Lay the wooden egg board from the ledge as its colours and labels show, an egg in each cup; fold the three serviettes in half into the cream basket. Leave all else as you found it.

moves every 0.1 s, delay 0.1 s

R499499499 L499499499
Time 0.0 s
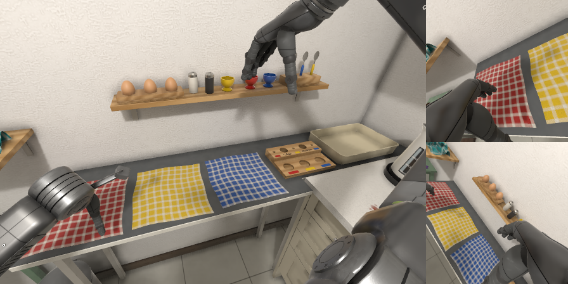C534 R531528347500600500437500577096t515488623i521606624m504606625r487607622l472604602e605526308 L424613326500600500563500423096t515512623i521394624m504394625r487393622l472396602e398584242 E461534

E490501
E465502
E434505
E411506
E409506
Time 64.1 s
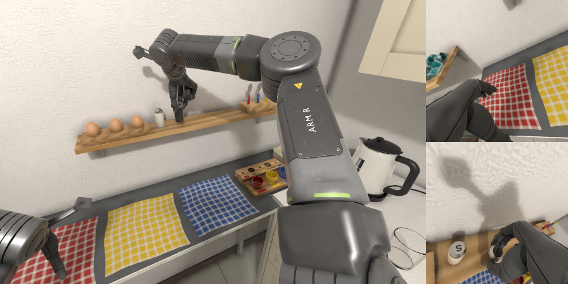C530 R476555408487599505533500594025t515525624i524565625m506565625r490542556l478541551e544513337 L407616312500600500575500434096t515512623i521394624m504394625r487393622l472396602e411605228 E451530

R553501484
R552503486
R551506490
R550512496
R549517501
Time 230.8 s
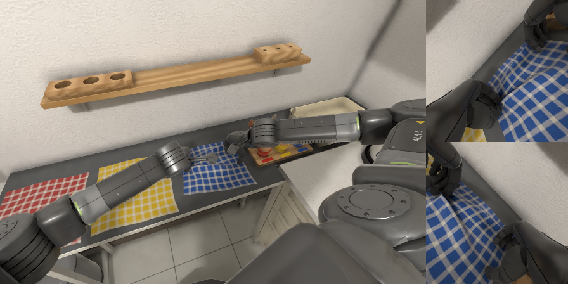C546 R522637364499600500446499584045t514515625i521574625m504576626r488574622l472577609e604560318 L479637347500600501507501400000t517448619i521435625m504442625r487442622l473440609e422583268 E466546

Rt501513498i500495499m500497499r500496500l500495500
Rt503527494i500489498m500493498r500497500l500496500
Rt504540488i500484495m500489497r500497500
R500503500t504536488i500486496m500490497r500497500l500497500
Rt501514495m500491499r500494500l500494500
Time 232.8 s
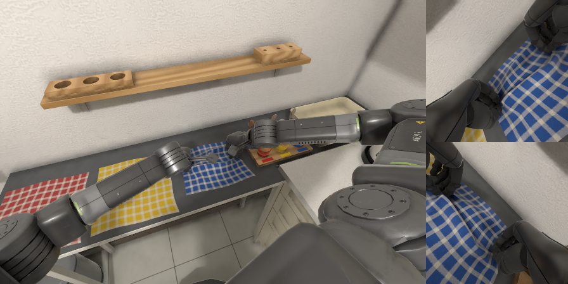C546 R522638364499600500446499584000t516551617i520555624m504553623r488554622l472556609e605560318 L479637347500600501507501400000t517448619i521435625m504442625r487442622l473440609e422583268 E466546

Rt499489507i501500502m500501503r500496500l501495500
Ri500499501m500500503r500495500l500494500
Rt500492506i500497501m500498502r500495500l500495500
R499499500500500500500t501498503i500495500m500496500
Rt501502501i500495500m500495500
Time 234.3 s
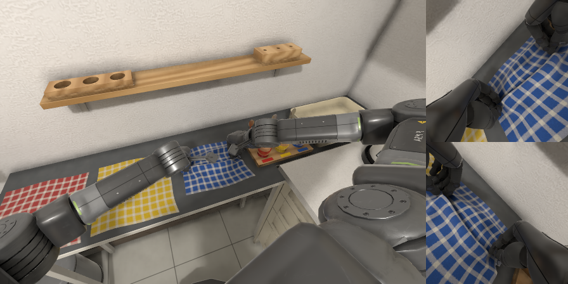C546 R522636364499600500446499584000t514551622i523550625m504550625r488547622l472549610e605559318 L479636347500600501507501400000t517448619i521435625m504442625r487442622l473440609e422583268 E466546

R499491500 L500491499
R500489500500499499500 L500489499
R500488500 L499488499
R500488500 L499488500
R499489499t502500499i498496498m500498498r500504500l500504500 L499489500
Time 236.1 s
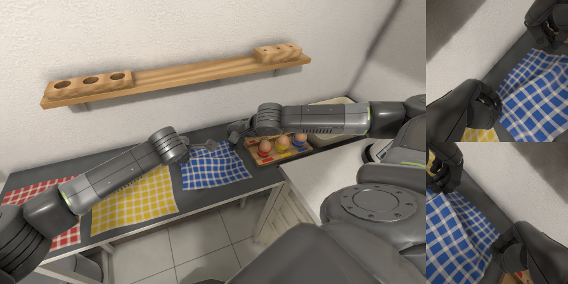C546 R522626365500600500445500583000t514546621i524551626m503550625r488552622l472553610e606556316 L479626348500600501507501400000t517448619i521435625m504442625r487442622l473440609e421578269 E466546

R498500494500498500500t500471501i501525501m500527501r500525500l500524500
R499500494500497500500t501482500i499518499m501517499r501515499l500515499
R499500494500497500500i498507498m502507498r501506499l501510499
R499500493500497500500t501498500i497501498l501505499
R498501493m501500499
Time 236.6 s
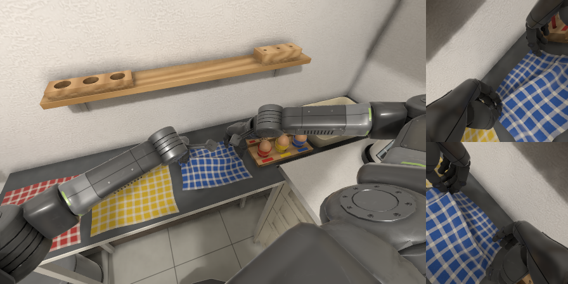C546 R522627363500600500442500581052t513513623i524581628m502580627r488579622l472578610e607556316 L479626348500600501507501400000t517448619i521435625m504442625r487442622l473440609e421578269 E466546

R498502493500498500500i499500499
R498502493500497501500t501501501
R498503494i499499499m501499499
R499503496500498500500t501501501m501499500
R499504497
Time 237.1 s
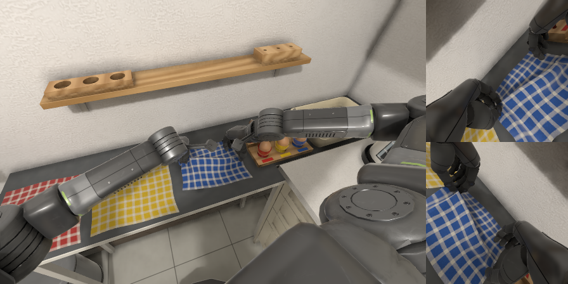C546 R521629360500600500438500579051t514514624i521579625m504580625r488579622l473582609e607556316 L479626348500600501507501400000t517448619i521435625m504442625r487442622l473440609e421578269 E466546

R499505498
R499505498
R500505498
R500505498
R500505498500499500500
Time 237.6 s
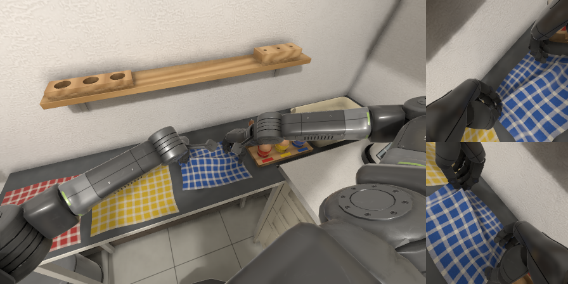C546 R521631359500600500438500578050t515514624i521579625m504579626r488579622l473582609e607557316 L479626348500600501507501400000t517448619i521435625m504442625r487442622l473440609e421578269 E466546

R500505498
R500505498
R499505498
R499504499
R499504499
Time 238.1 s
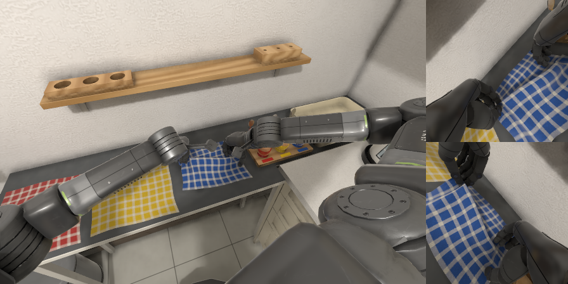C546 R521635359500600500437500578050t515514624i521579625m504579626r488579622l473582609e606558317 L479626348500600501507501400000t517448619i521435625m504442625r487442622l473440609e421578269 E466546

R500503498
R500502498
R500501498
hold
R499499499
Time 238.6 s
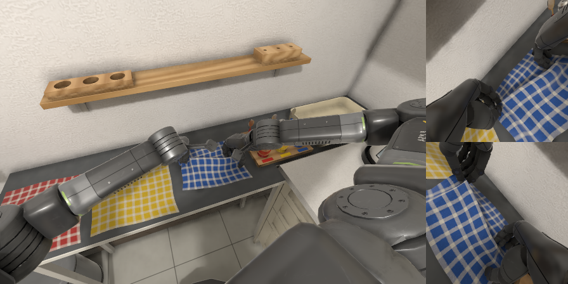C546 R521637359500600500437500578050t515514624i521579625m504579626r488579622l473582609e606558317 L479626348500600501507501400000t517448619i521435625m504442625r487442622l473440609e421578269 E466546

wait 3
R499499499t500505500i500495500m500495500r500495500l500495500
R498499500
R497499501t500505500i500495500m500494500r500495500l500495500
R497498501501499500500t500504500i500496500m500494500r500494500l500495500
R498498501t500504500i500496500m500494500r500494500l500495500
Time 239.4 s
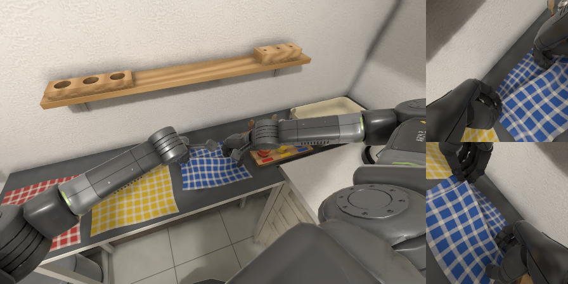C546 R520637359500600500437500578039t515519624i521573625m504573626r488574622l473576609e605559317 L479626348500600501507501400000t517448619i521435625m504442625r487442622l473440609e421578269 E466546

R498499501t500504500i500496500m500494500r500494500l500495500
R498499501t500505500i500496500m500494500r500494500l500495500
R497499501t500505500i500496500m500494500r500494500l500495500
Rt500505500i500496500m500494500r500494500l500495500
R497499500t500505500i500496500m500494500r500494500l500495500
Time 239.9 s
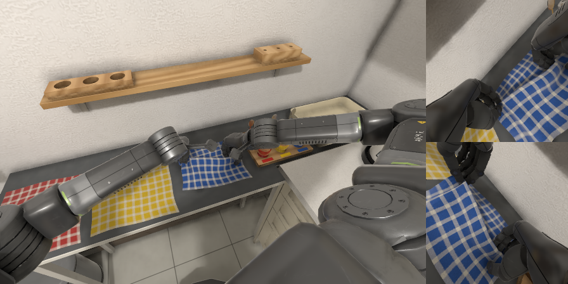C546 R519637361500600500436500577024t515526625i521567625m504563626r488564622l472568609e604560318 L479626348500600501507501400000t517448619i521435625m504442625r487442622l473440609e421578269 E466546

R497498501t500505500i500496500m500494500r500494500l500495500
R497498501t500505500i500496500m500494500r500494500l500495500
R498499501t500505500i500496500m500494500r500494499l500495500
R498499500t500506500i500495500m500494499r500494499l500495500
R498499500t500506500i500495500m500494499r500495500l500495500
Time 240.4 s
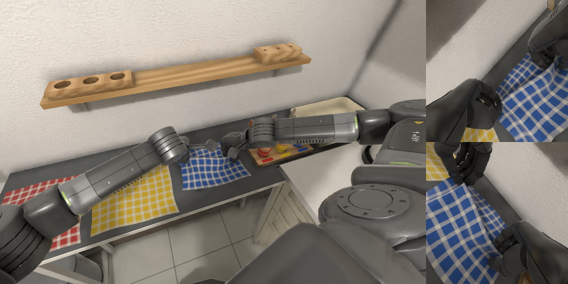C546 R518637362500600500436500577009t515533625i521560625m504554626r488554622l472560609e604561319 L479626348500600501507501400000t517448619i521435625m504442625r487442622l473440609e421578269 E466546

R498499501t500506500i500495500m500494500r500496500l500495500
R498499501t500506500i500495500r500495500l500494500
R498498501t500506500i500495500l501494500
R498498500t500509499i500494500l501495500
Rt500504499i500493499
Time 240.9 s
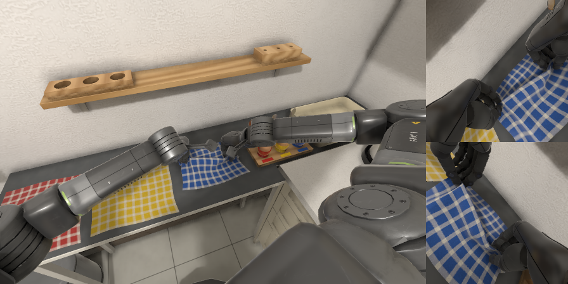C546 R517637363500600500436500577000t515538626i521555626m504549627r488547622l472551609e603561319 L479626348500600501507501400000t517448619i521435625m504442625r487442622l473440609e421578269 E466546

Rt500506498
Rt501512496m500495497
Rt501519494i499493497m500494497
Rt502523492i499491496m501493496
Rt502522493
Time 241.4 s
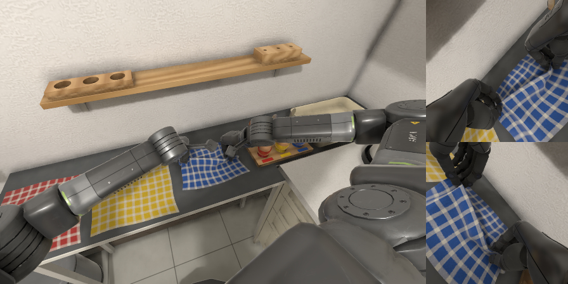C546 R517636363500600500436500577000t515538626i521553626m503549627r488547622l473549609e603561319 L479626348500600501507501400000t517448619i521435625m504442625r487442622l473440609e421578269 E466546

hold
hold
R500497499m500492496 L500497499
R500495499 L499495499
R499491499501500500500 L499492499
R499488499501500501500 L498491499501501500500
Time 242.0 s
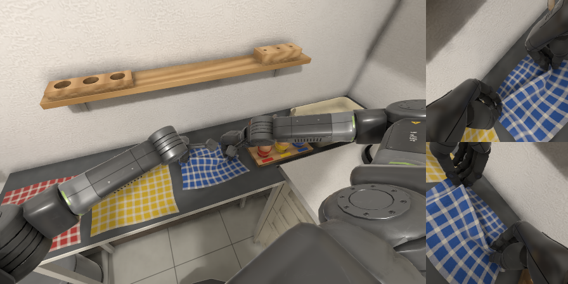C546 R517636363500600500436500577000t515539626i522554626m504550627r488547622l473549609e603561319 L478625348500600501507501400000t517448619i521435625m504442625r487442622l473440609e420578269 E466546

R500485499501500501500 L499489499502502500500
R500484499501500501500 L499487500e497491502
R500483499501500501500 L499486500502501500500e497488503
R499482500501500501500 L497486501502501500500e496486503
R499482501501500501500 L497487502502502500500e496486502
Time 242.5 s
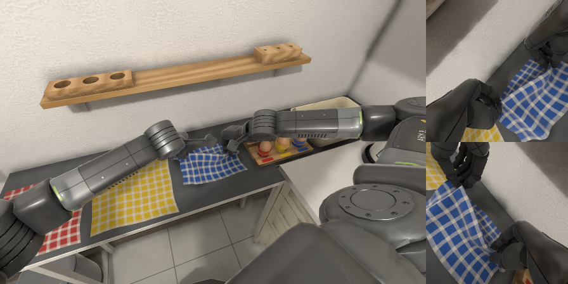C546 R517628363498600502436497577000t515539626i522553626m504550627r488547622l473549609e605558318 L478619349500600503505503400000t517448619i521435625m504442625r487442622l473440609e418573270 E466546

R499483501502500501500 L496487503e498486503
R499483502 L496488504502502500500e498489502
R498484504502500501500 L496488504503501500500
R497484506502500502500 L496489505504501500500
R497485507503500502500 L496489507504501500500
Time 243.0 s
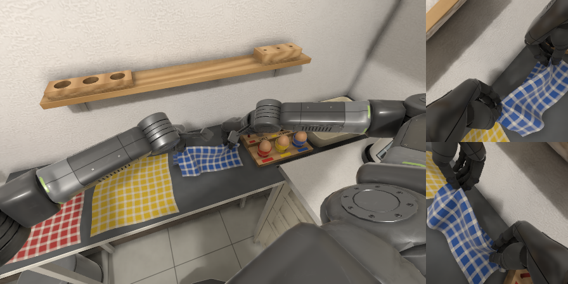C546 R516620365496600505436494577000t515539626i522553626m504550627r488547622l473549609e606556317 L476614351500600507503507400000t517448619i521435625m504442625r487442622l473440609e416568270 E466546

R497486508503500502500 L496491508504501500500
R496487509503500502500 L496491507503501500500
R496487509503500503500 L495491507503501500500
R496487509503500503500 L495491507503501500500
R497488508503500502500 L496492506503501500500
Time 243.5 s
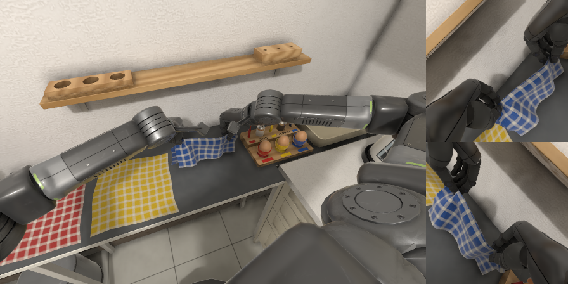C546 R515614370492599510437487577000t515539626i522553626m504550627r488547622l473549609e606556317 L474610356500599513501513401000t517448619i521435625m504442625r487442622l473440609e416567270 E466546

R497490507502500501500 L497492505503501500500
R497491506502500501500 L497493504
R497493505502500501500 L497494503502500500500
R498494503 L498495502
R499495501501500501500 L498496501i499516495
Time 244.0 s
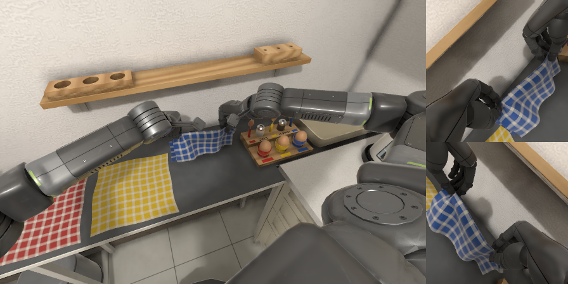C546 R513610374490599513437483576000t515539626i522553626m504550627r488547622l473549609e605556318 L473607359500599516500516401000t517448619i521435625m504442625r487442622l473440609e416566270 E466546

L499498500501500500500
hold
Lm500509496l500501500
R499499499 Lr500501500
hold
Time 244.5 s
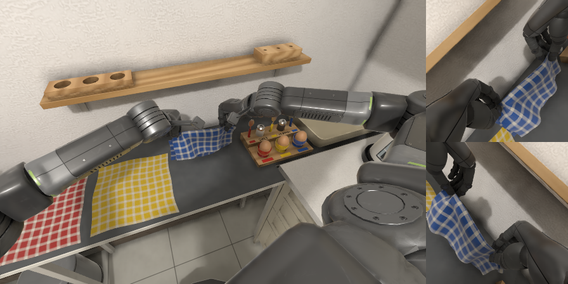C546 R513609375489598514437483576000t515539626i522553626m504550627r488547622l473549609e605556318 L473606359500599517500517401000t517448619i522435625m504443624r487442622l473441609e415566270 E466546

Lt502482489
hold
hold
hold
R500500497501500501500 L500500498
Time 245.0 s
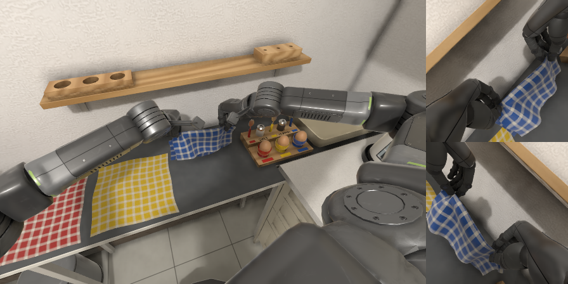C546 R513609375489598514437483576000t515539626i522553626m504550627r488547622l473549609e605556318 L473606359500599517500517401000t517448619i522435625m504444624r487443622l473441609e416566270 E466546

R501502496 L500502496502500500500
R501505495502500502500 L501506495503500500500
R501508495503500502500 L501508494504500500500
R502511494504501503500 L502511493505501499500
R502511493505501504500 L502512491506501500500
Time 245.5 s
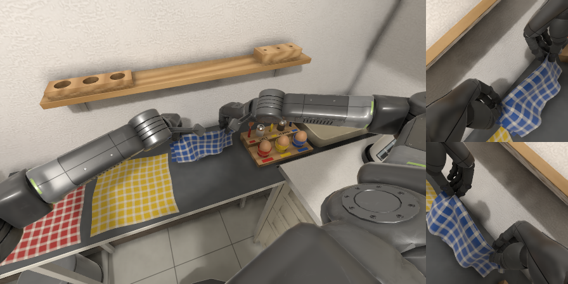C546 R514613373486597518438477575000t515539626i522553626m504550627r488547622l473549609e607555316 L473610358500597522499522403000t517448619i522435625m504444624r487443622l473441609e414570268 E466546

R502512492505500504500 L502514490506500500500e496512494
R502512490504500503500 L502513490505500500500
R503511490503500503500 L503513490504500499500
R503510489503500503500 L504512488504500499500
R504509488 L503511487503500500500
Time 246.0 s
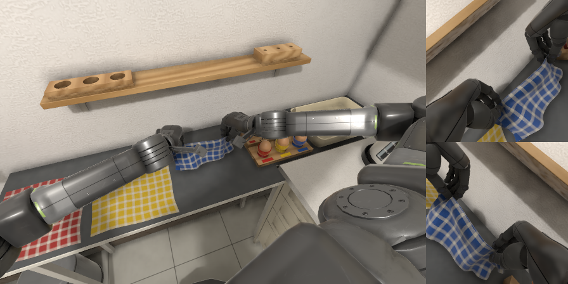C546 R515619370480595524440469574000t515539626i522553626m504550627r488547622l473549609e609555314 L475617354501595531499531405000t517448619i522435625m504444624r487443622l473441609e412577265 E466546

R503509488502500501500 L503510487502500500500
R503508488 L504509487502500500500
R504509488501500501500 L504509487502500500500
R504508488501500501500 L504509487502500500500
R504508488502500501500 L503510487
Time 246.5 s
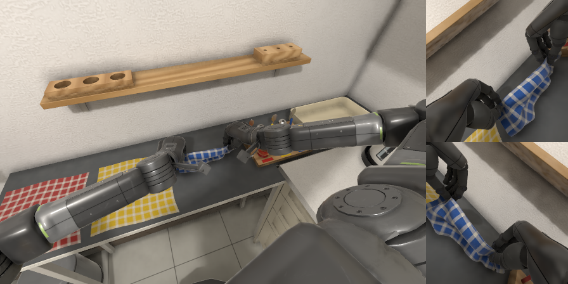C546 R517624364478594526441466573000t515539626i522553626m504550627r488547622l473549609e610554312 L477622348501594534499534406000t517448619i522435625m504444624r487443622l473441609e411582262 E466546

R503508488 L503510487502500500500
R503508488501500501500 L504509487e500507496
R503508488501500501500 L504509487502500500500e500506496
R504508487501500501500 L504508486
R504507487 L504509486501500500500
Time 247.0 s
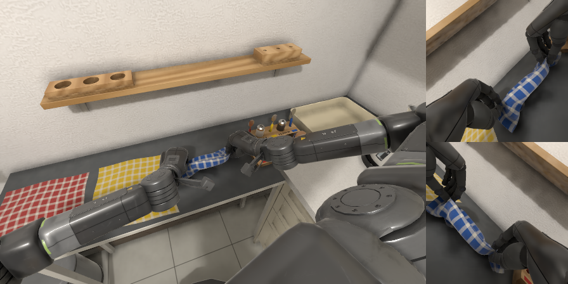C546 R519629358477593529441463572000t515539626i522553626m504550627r488547622l473549609e611553312 L479628342501593537499537407000t517448619i522435625m504444624r487443622l473441609e410587259 E466546

R503506487 L504507486
R504505487 L504507486
R504504487 L504506486
R504505486 L504506485
R503505486 L504506485
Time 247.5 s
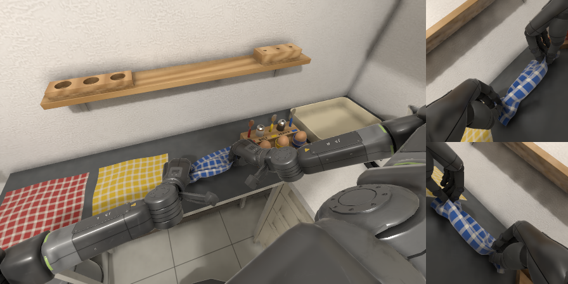C546 R521632353476593529442463572000t515539626i522553626m504550627r488547622l473549609e611553311 L481631336501593537499537407000t517448619i522435625m504444624r487443622l473441609e410590257 E466546

R503504488 L504505487
R503503489 L503505489
R502503491 L503504490e501502500
R501502492 L502503492
R501501494 L501502494
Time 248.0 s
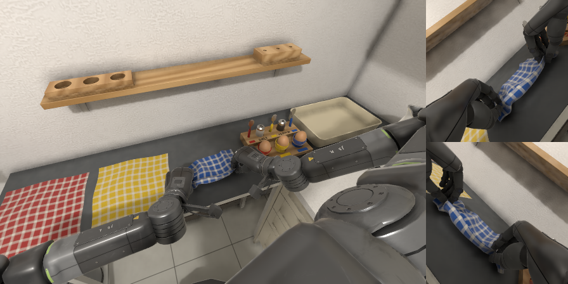C546 R523634347476593529441463572000t515539626i522553626m504550627r488547622l473549609e612552310 L483634330501593537499537407000t517448619i522435625m504444624r487443622l473441609e410593255 E466546

R501501496 L500501496
L500500497
hold
R499499499
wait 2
R500499499t501517494i499492497m501495497r500503500l499502500 L499500499t501486492i499514495m501506497r500499500l500499500
R500499498t500504497i499503499m500506498r499512501l498510501 L499500498t499503500i499506498m501497500r500493500l499493500
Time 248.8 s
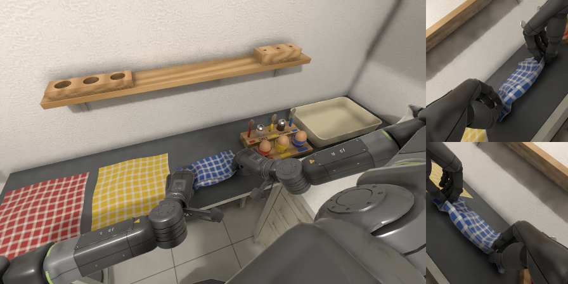C546 R523635346477593529442463572000t515539626i522553626m504550627r488547621l473549609e612552310 L484634329501593537499537407000t517448619i522435625m504443624r487443622l473441609e410594254 E466546

R501498497t500488499i500518501m500517499r499521501l499521501 L499499496t498523505i499496500m500488501r500487500l499488500
R502498496501499500500t500482499i500520500m500522500r500522500l500522500 L500499495t498530505i499492500m500485501r500487500l500490500
R502498495t500482500i500514499m500515500l501513499 L500499494t499526504m500488501r500491500l501491500
R502498494l501507499 L500499493t499513501
R503498493499500499500t500497499 L500499492499500500500t500504501
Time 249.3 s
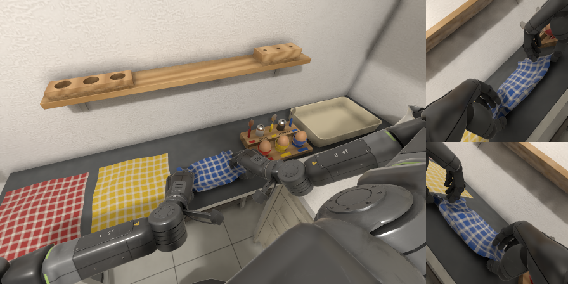C546 R524634345476593529441462571035t515523625i521572625m504572626r487572622l472572610e612551309 L484634327501593537499537407034t515477624i521428625m504428625r487428622l473427609e410595253 E466546

R503498492498500499500 L500499491498500500500
R503498491498500498500 L501498490497500500500
R504497491498500498500t500500501 L501497490497500500500t500499500
R505496490498500498500 L500496489497500500500
R504495490497500498500 L499494489496500500500
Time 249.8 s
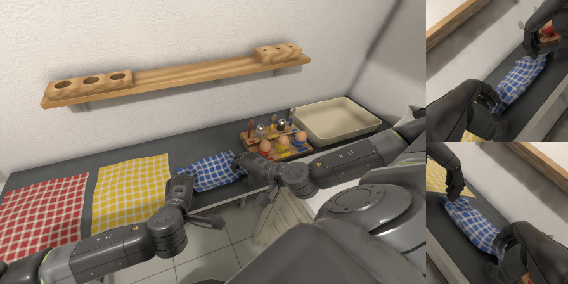C546 R527634341479594527440466572037t515521624i521573625m504572626r487573622l472575609e613547308 L484634322501594534499534406036t515479625i521428625m504427626r487427622l473425609e409595253 E466546

R502492491496501497500 L499491492495500500500
R500488495495502496500 L498488495493500500500e499488509
R498486498494503495500 L498487497492500500500
R497486499494503495500 L497486499493500500500
R497486500495502496500 L497486499494500500500
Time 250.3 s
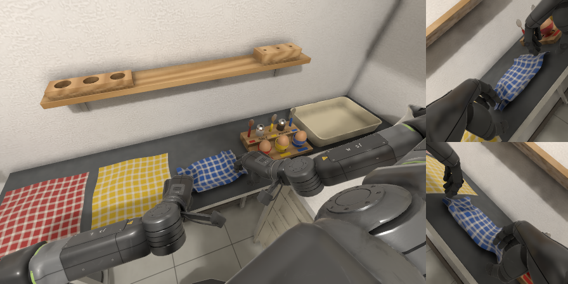C546 R528630338484597520440474576036t515521625i521573625m504572626r487573622l472575609e614544306 L484629319500597525499525403036t515478625i521428625m504427626r487427622l473425609e408591255 E466546

R497487500495502497500e503498495 L497485499494500500500
R498491500e502499496 L497486499494500500500
L497486499494500500500
L498492499
hold
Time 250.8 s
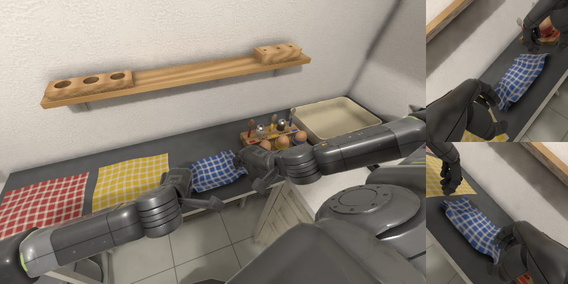C546 R527625337489598514442482579036t515521625i521573625m504572626r487573622l472575609e615542305 L483622318500599513499513401036t515478625i521428625m504427626r487427622l473425609e408585258 E466546

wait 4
L499500500
hold
hold
hold
R498499501500499499500t500507500i500496501m500494500r500494500l500495500 L499500501499501500500t500493500i500504501m500506500r500506500l500504500
R497500503499499499500t500513500i500490501m500488500r500488500l500489500 L499501504t500487500i500509501m500512500r500512500l500510500
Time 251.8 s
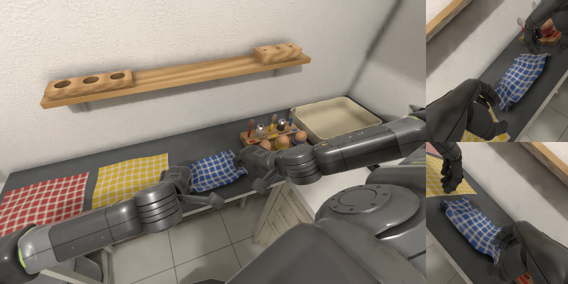C546 R527625337489598514441482579034t515523625i521572625m504571626r487572622l472574609e615542305 L483622318500599513499513401033t515477625i521429625m504429626r487429622l473426609e408585259 E466546

R496501506498498498500t500513500i500488500m500487500r500488500l501488500 L500501508499501500500t500487499i500511500m500513499r500512500l500511500
R495501507498498498500t500503499i500497499m500499499r500494500l501493500 L501502510498501500500t500494499i500507499m500506499r500506500l500508500
R493501509497497497500t500507498i500495499m500498499r500495500l500495500 L501503513497502500500t500496500i500507500m500505500r500504500l500506500
R492502511496497497500t500501500i500497500m500499500r500497500 L501504515497502500500t500499499i500502499m499500500
R492502512496496496500t500505499i500496500m500497500 L501504517497502500500t500493498i500504499m500502500
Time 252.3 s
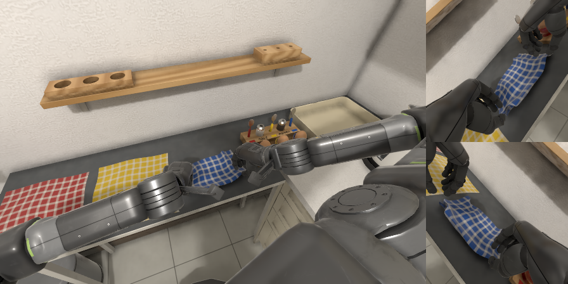C546 R525626341493599509437489577010t515536624i521560625m504561625r487558622l472560610e613546308 L483624324500600508496508400008t515464624i521441625m504441625r487441622l472440610e410584261 E466546

R492502512497496497500t501509497i499496498m500497499 L501504517497502500500t500499500i500501500
R492501511497496497500t500500501i500498500m500498500 L501504516497502500500t500496499i500503500m500502500e509493509
R492502511497496497500t500499500i500499500m500499500 L501504516497502500500t501492498i500505499m500503499
R492503511496496496500t500503499i500497500m500499500 L502504516497503500500t500501500i501500500m500501500
R493505510496496496500t500499500i500501500m500501500 L502505515497503500500t499505502m500499501
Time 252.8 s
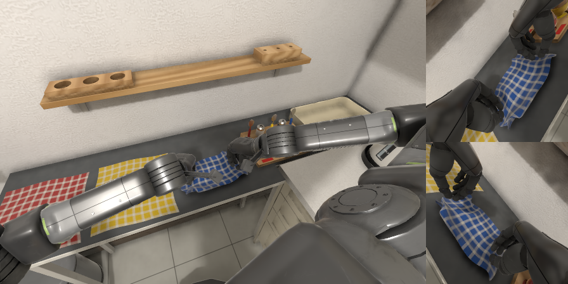C546 R521628347498600502432497573003t516540623i521557625m504558625r487558622l472560610e610552312 L484627332500600502492502400000t516458622i521445625m504444625r487442622l473440610e414582264 E466546

R493507507t500503500i500499500m500499500 L501507514497502500500i500498501m500499501
R495509504t499496502i500501501 L501510511t500503501
R497510502t500501500i500499500m500499500 L500512507
R499509501t500496500i500501500 L501512503
R499508500t500497500 L500510501
